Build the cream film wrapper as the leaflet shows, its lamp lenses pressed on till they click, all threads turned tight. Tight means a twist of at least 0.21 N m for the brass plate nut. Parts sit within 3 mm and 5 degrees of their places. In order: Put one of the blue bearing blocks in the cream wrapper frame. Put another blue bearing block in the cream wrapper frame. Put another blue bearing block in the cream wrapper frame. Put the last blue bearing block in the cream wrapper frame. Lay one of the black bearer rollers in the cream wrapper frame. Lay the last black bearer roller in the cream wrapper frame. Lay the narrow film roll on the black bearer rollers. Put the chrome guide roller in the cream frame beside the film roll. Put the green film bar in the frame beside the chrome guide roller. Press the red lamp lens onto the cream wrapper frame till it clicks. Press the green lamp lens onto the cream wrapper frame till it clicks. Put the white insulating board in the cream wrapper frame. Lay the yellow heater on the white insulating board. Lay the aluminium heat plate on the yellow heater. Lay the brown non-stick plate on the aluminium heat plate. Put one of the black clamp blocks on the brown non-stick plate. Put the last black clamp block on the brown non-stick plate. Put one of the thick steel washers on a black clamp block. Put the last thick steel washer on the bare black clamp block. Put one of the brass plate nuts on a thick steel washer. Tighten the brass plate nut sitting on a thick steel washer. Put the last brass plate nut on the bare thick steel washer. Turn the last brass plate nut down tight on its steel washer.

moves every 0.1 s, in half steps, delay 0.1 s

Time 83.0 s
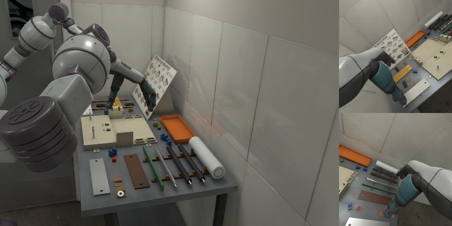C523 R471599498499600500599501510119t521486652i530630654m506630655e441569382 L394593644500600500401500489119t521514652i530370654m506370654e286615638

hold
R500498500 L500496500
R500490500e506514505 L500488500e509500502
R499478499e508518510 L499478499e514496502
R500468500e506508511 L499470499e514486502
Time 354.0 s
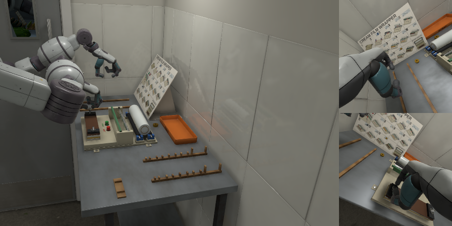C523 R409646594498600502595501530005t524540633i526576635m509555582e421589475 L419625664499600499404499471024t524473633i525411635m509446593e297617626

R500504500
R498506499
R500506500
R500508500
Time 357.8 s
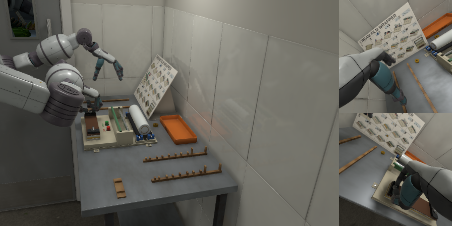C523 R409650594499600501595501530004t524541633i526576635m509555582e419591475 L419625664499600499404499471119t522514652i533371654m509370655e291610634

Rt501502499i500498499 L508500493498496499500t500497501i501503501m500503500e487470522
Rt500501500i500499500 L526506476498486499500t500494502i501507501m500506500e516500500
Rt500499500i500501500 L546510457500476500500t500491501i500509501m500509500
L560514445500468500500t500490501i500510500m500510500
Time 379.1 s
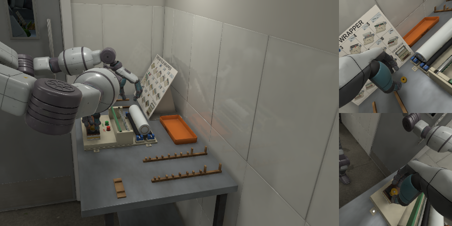C523 R421645549500600500433500574036t515527653i534584654m509584654e433571423 L453647646499600499400499497040t521472653i534412654m509412654e316607632

R460500525499496502500t506504500
R478500542499494502500t504507500
R505500547500494500500t501509499
R530500540500494500500t497508499e504498544
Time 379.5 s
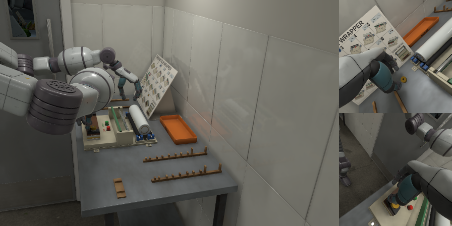C523 R414645554500600500430500571036t528528654i534584654m509585654e433573427 L452646646499600499400499497040t521472653i534412654m509412654e316607632

R545500517t495503499e504494525
R549500496500496500500t493499500
R532500489t495496500
Rt496492501
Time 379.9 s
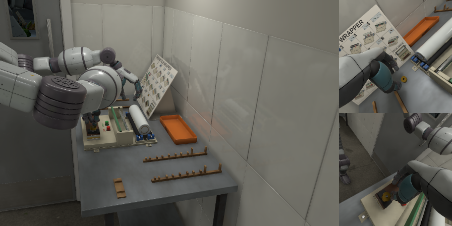C523 R422645557499600500428500569027t522537652i534584654m509584654e434573433 L452647646499600499400499497040t521472653i534412654m509412654e316607632

Rt499496501
Rt501496501
R502502497500498500500
R504502477t502498501
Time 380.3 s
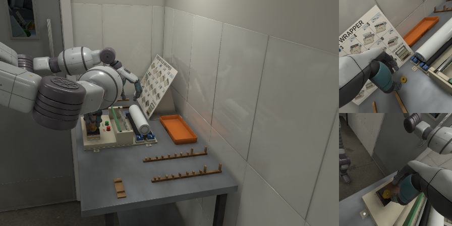C523 R423645557500600500428500569032t519532653i534584654m509585654e434573432 L452647646499600499400499497040t521472653i534412654m509412654e316607632

R504500458500496500500
R485500454t504499500
R464500463e498494464
R452498491t504503499
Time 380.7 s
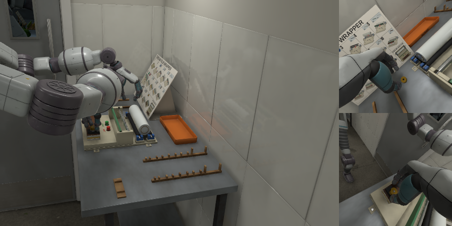C523 R422645549500600500426500567037t519527654i534584654m509584654e433573426 L453647646499600499400499497040t521472653i534412654m509412654e316607632

R456498516t503504499
R471500538t501504500
R495500548t500504500
R522500541t498502500
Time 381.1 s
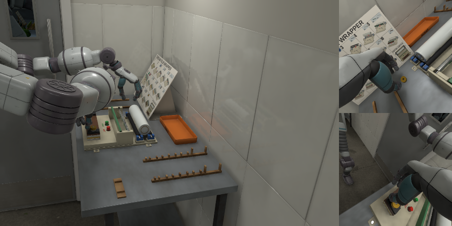C523 R414645553500600500426500567032t526532653i534584654m509585654e433573427 L452647646499600499400499497040t521472653i534412654m509412654e316607632

R542500527t496501500e503496530
R547502499t496497500
R542502476t496495501
R522502458t498492501
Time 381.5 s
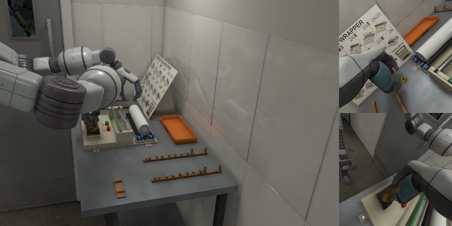C523 R421645557499600500426500567024t522540652i534584654m509584654e434573433 L452647646499600499400499497040t521472653i534412654m509412654e316607632

R505502447t500488502
R499506458t504491502
R504508473t507497501i500499500m500498500
R506502490t503502500i500496500m500495500
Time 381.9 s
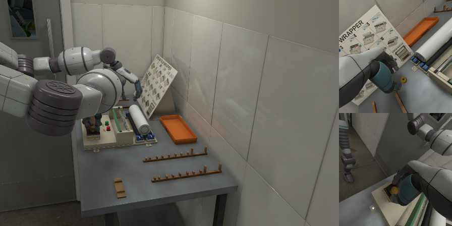C523 R423645548500600500426500567035t520529654i534584654m509584654e433573425 L452647645499600499400499497040t521472653i534412654m509412654e316607632

Ri500496500
Ri500496500m500495500
Ri500496500m500495500
Ri500496500m500495500
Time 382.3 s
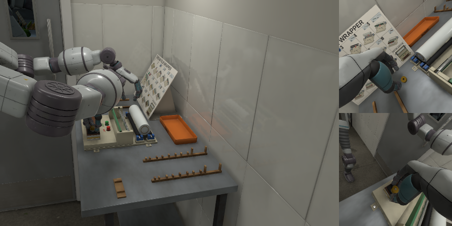C523 R424645548500600500426500567028t522531653i534579654m509579655e433573424 L452647646499600499400499497040t521472653i534412654m509412654e316607632

Ri500495500m500500499
Ri500495500m500501499
Rt500502500i499500500m500498499
Rt500509499i499497499m499494499
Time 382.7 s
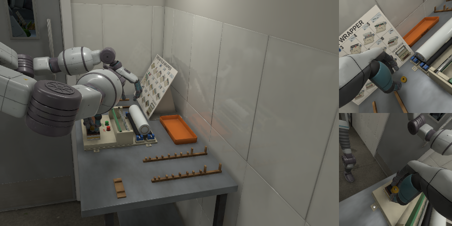C523 R424645548500600500426500567025t522531653i534575655m509579654e433573424 L452647646499600499400499497040t521472653i534412654m509412654e316607632

Rt501520495i498492497m499489497
Rt503528491i498486495m499485494
R503500499500506500500t503527490i498486494m499484493
R503500499500534500500t502527491i498485495m499483493e500488472
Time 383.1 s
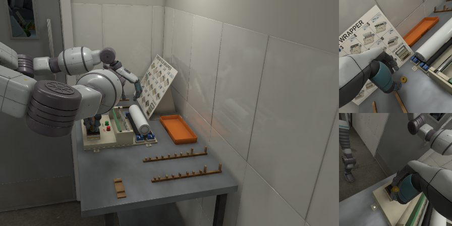C523 R424645548499600500427500568017t522538652i534575654m509576654e433573424 L452647646499600499400499497040t521472653i534412654m509412654e316607632

R503500499500562500500
R501500498501570498500t503527490
R501500498501570498500
R500500500503568499500e489508459
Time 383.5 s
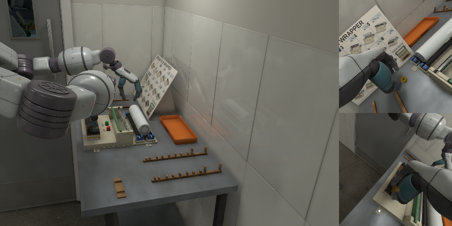C523 R424645548500600499461501592015t519540652i535573654m508576655e432571416 L452646646500600499400499497040t521472653i534412654m509412654e316607632

R500500500503566499500
R501500498503568499500
R503500499500570500500t508526491m499483492
R503500499500572500500
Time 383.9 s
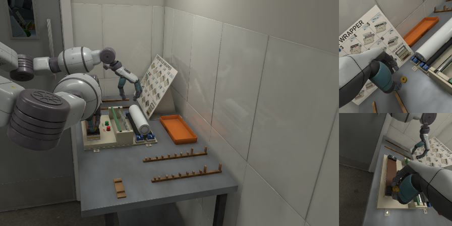C523 R424645548499600500511500599014t518540652i535573654m508576655e430574409 L452646646500600499400499497040t521472653i534412654m509412654e316607632

R501500498499574497500
R501500498499576497500
R501500498499578497500t509526491i496486495e481558540
R501498498499580497500
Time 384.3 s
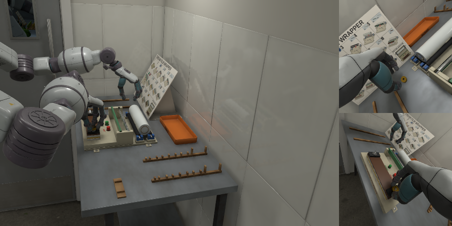C523 R424646548499600500562501578014t518540652i535573654m508575654e425587411 L452647646499600499400499497040t521472653i534412654m509412654e316607632

R501500498498580499500e484550567
R501500498498578499500
R501500498497578498500t510526491i496485494
R501500498497572498500e480542581
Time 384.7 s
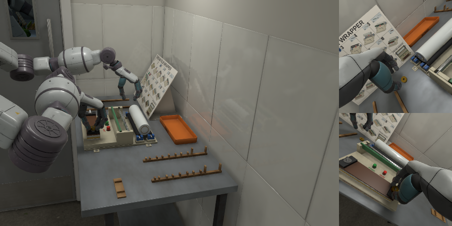C523 R424645548499600501595501531014t518539652i535573655m508574654e421599423 L452646646499600499400499497040t521472653i534412654m509412654e316607632

R499500497497544498500
R499500497
Rt511527490
hold
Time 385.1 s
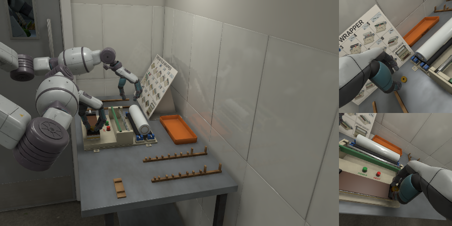C523 R424645548500600500600500505015t518539652i534573654m508575654e418605434 L452647646499600499400499497040t521472653i534412654m509412654e316607632

R501500498500500500500
hold
Rt513527490i496485494
hold
